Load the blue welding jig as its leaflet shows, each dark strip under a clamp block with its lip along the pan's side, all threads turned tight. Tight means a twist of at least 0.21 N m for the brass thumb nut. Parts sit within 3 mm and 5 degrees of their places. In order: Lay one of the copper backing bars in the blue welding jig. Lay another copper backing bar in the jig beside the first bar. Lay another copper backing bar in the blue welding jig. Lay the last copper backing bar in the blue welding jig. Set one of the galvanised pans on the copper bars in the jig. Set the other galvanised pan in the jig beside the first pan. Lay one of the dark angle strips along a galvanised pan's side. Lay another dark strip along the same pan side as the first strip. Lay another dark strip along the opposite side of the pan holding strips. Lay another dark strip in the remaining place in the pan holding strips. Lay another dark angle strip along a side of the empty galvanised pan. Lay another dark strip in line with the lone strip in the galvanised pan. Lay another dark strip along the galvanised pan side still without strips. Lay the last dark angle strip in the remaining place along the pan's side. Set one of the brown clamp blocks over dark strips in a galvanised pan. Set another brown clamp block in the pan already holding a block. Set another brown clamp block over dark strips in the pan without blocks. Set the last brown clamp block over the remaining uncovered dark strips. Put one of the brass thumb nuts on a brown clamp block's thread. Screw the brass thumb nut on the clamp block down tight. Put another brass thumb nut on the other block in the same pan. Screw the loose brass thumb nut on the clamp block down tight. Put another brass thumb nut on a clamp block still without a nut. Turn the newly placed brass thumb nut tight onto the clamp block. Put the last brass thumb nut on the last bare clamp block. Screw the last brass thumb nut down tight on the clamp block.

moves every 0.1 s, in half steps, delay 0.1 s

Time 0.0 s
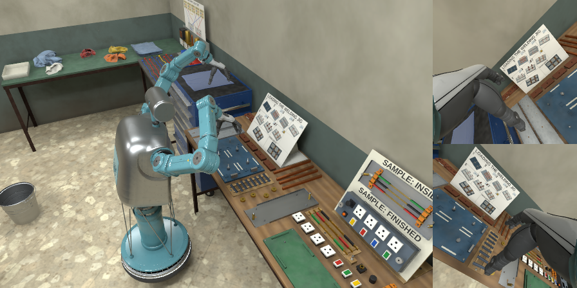C535 R503722582500600500594500535096t515488623i521606624m504606625e479705507 L495693679500600500406500465096t515512623i521394624m504394625e421688701

hold
R510492498500490500500t500506501i500494501m500494500 L504500510500506498500
R524480496500472500500t500511501i500489501m500488500 L511500527501516496500
R545478490500446500500t500511501i500488501m500488500 L520518555503532491500
R569484486500420500500t500512500i500489500m500488500 L531544586502548487500
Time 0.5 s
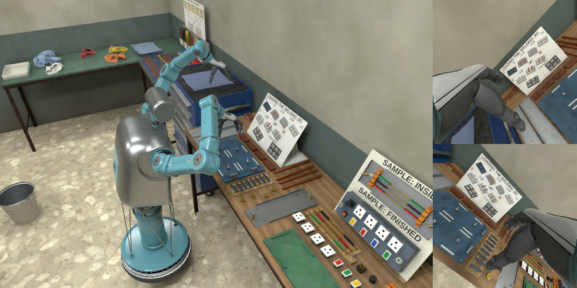C535 R508718581500600500584500554082t515498624i521595626m504596625e480708506 L497695684503600501403503476096t515512623i521394624m504394625e421691705

R584496484500404500500t500512500i500489500m500488500 L537564607501558484500
R592508482500396500500t500512500i500489500m500488500e535530525 L536572614499562482500
R580556484502408498500t500512500i500489500m500488500e531540517 L521578612497562482500
R559624488502432498500t500511500i500489500m500488500e523566494 L505584611497560484500
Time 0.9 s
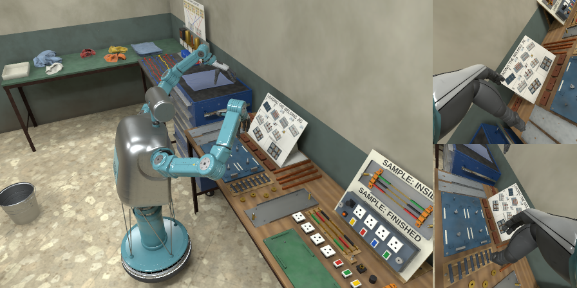C535 R525722578499600500531500595054t515512624i521581626m504581625e486717509 L504709707515599496403515520096t515512623i521394624m504394625e418709722

R535678492500462498500t500510500i500488500m500488500 L479588603498554486500
R513702496500484498500t500509500i500488500m500488500e488584453 L452590587496546489500
R500678498t500510500i500494500m500495500e478566455 L424588568496534490500
R496628499t500499500 L403584549497524494500
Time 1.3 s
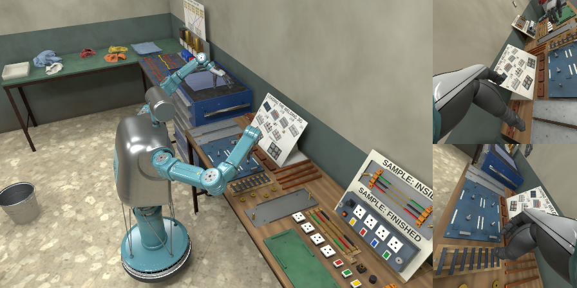C535 R530760577500600500513500599028t515524625i521567626m504567625e485733501 L495728725521597488417524550096t515512623i521394624m504394625e408725732

R498572500t501510498i500491498m500495499 L390578531498514498500e384552536
R500530500t500502500i500498500m500498500 L383570518
Rt500507499i500495499m500498499 L378566509
Rt501515496i499492497m500495498 L377566507
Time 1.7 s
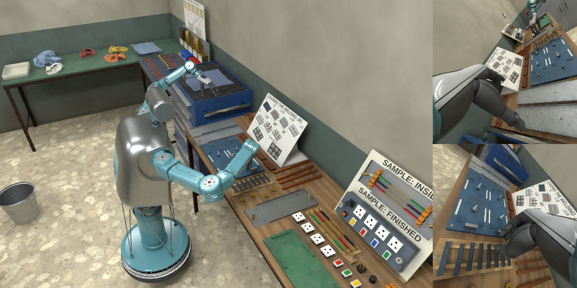C535 R530770577500600500513500599020t515529624i521563625m504565625e484737499 L471743730522597486420526554096t515512623i521394624m504394625e382736737

Rt500499500i500502500m500501500 L377566507
Rm500502501 L377566505
L379566504
L383564506
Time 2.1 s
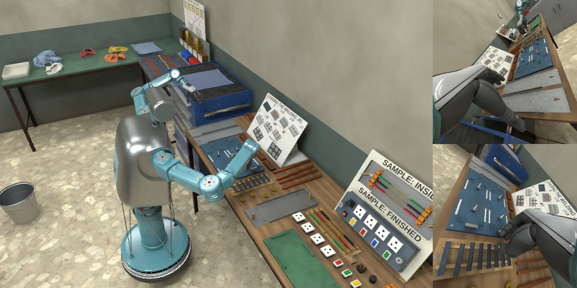C535 R530770577500600500513500599020t515530624i521564625m504565625e484737499 L445757731522597486420526554096t515512623i521394624m504394625e355740731

L408556506e415512456
L440546504e450512470
L470530501
hold
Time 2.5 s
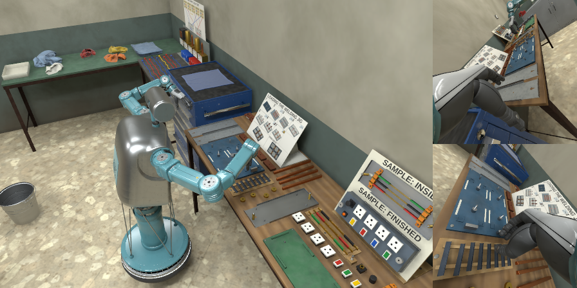C535 R530770577500600500513500599022t515528624i521565625m504565625e484737499 L431767732522597485420526554096t515512623i521394624m504394625e342742724

hold
hold
hold
B500499501
B501494505
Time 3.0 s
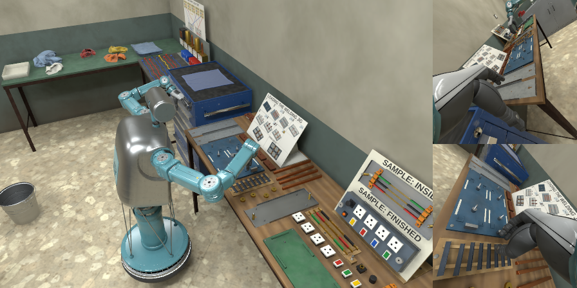C535 R530770577500600500513500599022t515528624i521565625m504565625e484737499 L431767732521597485420526554096t515512623i521394624m504394625e342742724

B502485512
B504475521
B506465529
B507457536
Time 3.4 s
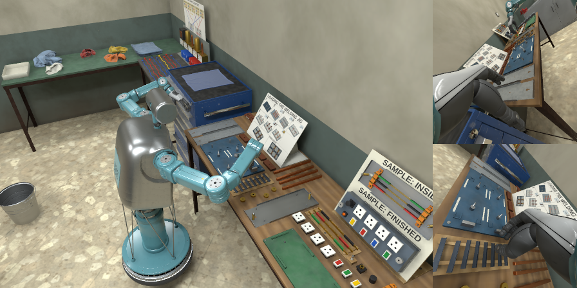C535 R535769577500600500507500600022t515528624i521565625m504565625e495737497 L428767726522597486417526549096t515512623i521394624m504394625e340742713

B509449542
B510443548
B511439552
B512436554
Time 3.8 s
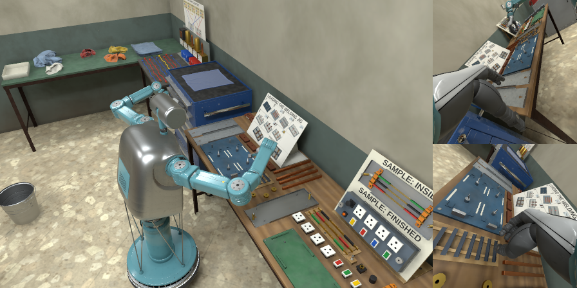C535 R550770579500600500493500600022t515528624i521565625m504565625e521737494 L422767711524597490411526537096t515512623i521394624m504394625e336742685

B513434556
B513434556
B512435555
B511438552
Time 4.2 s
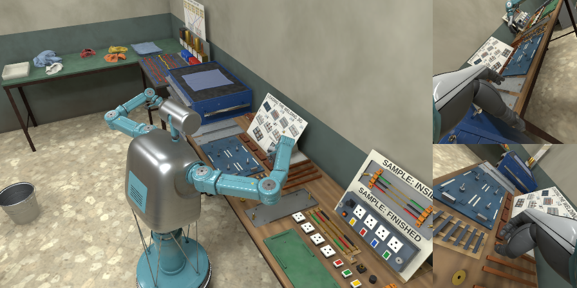C535 R566770583500600500476500597022t515528624i521565625m504565625e552737494 L418767692525597494406526521096t515512623i521394624m504394625e338742652

B511443549
B510449544
B508455538
B506463531
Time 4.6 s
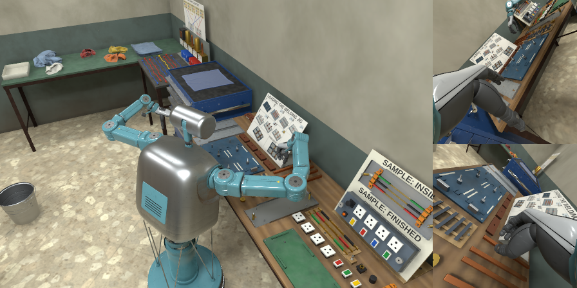C535 R579770589500600500463500593022t515528624i521565625m504565625e577737499 L417767676526597497404526508096t515512623i521394624m504394625e343742626

B504472523
B503482515
B501492507
hold
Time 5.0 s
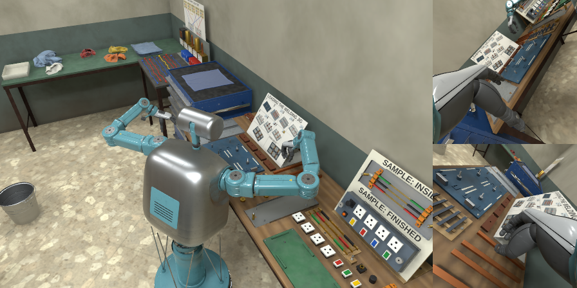C535 R583770591500600500459500591022t515528624i521565625m504565625e586737502 L417767670526597499403526503096t515512623i521394624m504394625e346742616

hold
hold
R502500500
hold
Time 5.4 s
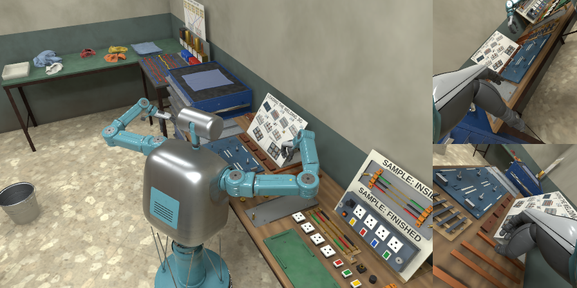C535 R583770591500600500459500591022t515528624i521565625m504565625e586737502 L417767671526597499403526504096t515512623i521394624m504394625e346742617

hold
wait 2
R498490500e501512504 L500490498e497478496
R498472498e498520511 L498474498e495448493
R499458496e494516515 L498458498e493428493
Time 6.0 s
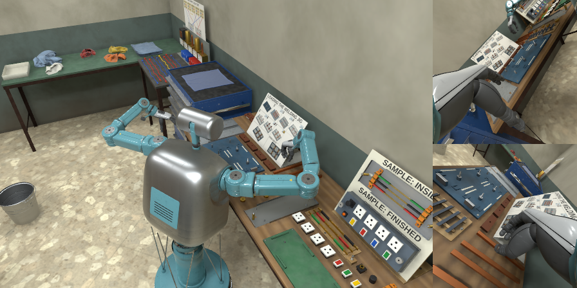C535 R583768591500600500459500591022t515528624i521565625m504565625e586739503 L417765670526597499403526504096t515512623i521394624m504394625e346737616

R500454498e491508520 L500454498e495426495
R500462502e490508524 L502462500e495436497
R503476504e490518526 L503476504e498454500
R502492502e494526521 Le500474500
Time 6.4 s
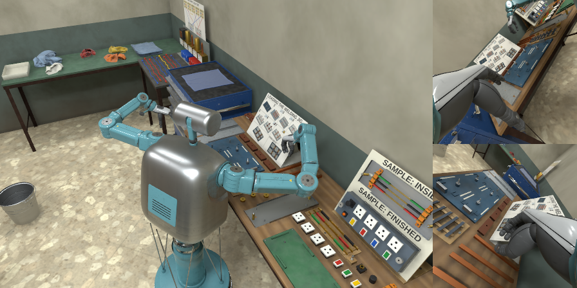C535 R583759591500600501459500591022t515528624i521565625m504565625e584741507 L417756670526597499403526504096t515512623i521394624m504394625e345724615

Re498520513
R500502502
hold
hold
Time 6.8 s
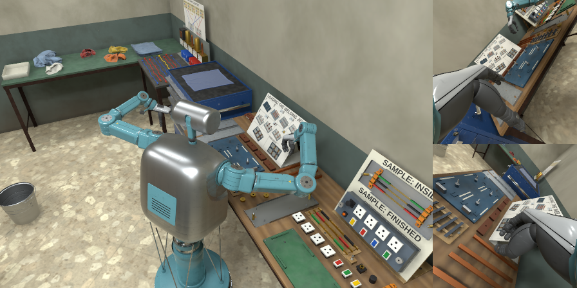C535 R583759591500600500459500591022t515528624i521565625m504565625e583744509 L417756670526597499403526504096t515512623i521394624m504394625e345723615

R519496505496500499500
R541496513491498497500
R560510520489498494500
R571534522486498492500
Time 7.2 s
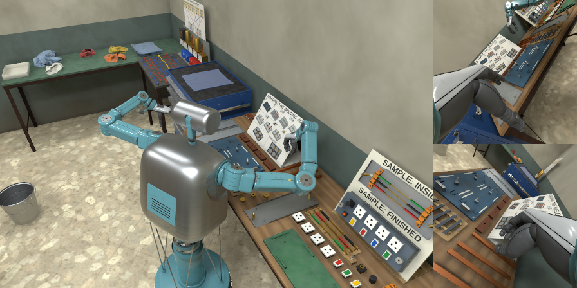C535 R589758593501600496458504591022t515528624i521565625m504565625e583742515 L417756670526597499403526504096t515512623i521394624m504394625e345723615

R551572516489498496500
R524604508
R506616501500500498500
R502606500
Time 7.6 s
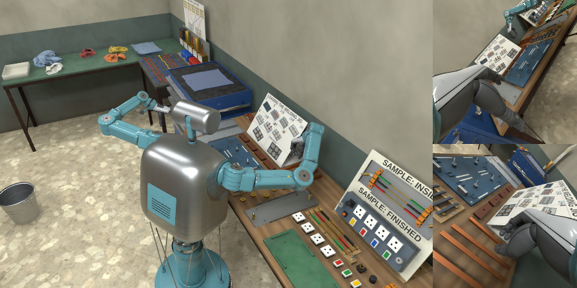C535 R598775596503599490457510590022t515528624i521565625m504565625e582748518 L417756670526597499403526504096t515512623i521394624m504394625e345723615

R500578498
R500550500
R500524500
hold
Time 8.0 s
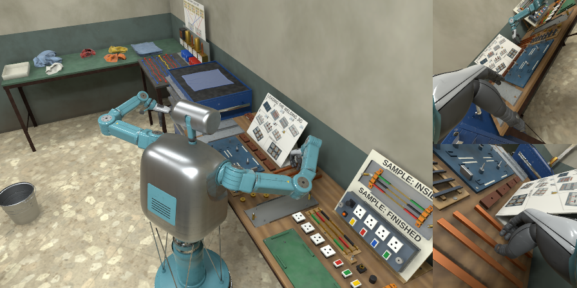C535 R598790596504599491457510590022t515528624i521565625m504565625e581753516 L417756670526597499403526504096t515512623i521394624m504394625e345723615

hold
hold
R503488493502502500500
R507480485504502501500
